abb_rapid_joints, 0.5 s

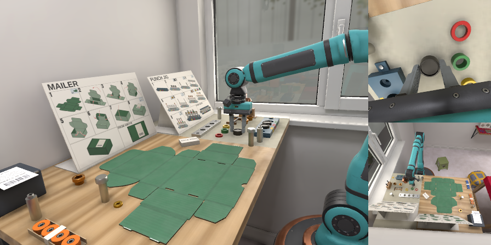R joints 7 -17 121 0 76 85, 470 -52 22, 0 0 -100, 100 -4 0, 39. Camera 228 881 331, 46 -85 -27, -89 -46 -7
MoveAbsJ [7.4,-17.2,120.8,0.3,76.3,84.7], vmax, fine, tool0;
g_MoveTo 39.4;

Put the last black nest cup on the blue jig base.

MoveAbsJ [8.0,-17.7,118.3,0.2,79.4,84.1], vmax, fine, tool0;
g_MoveTo 0.4;
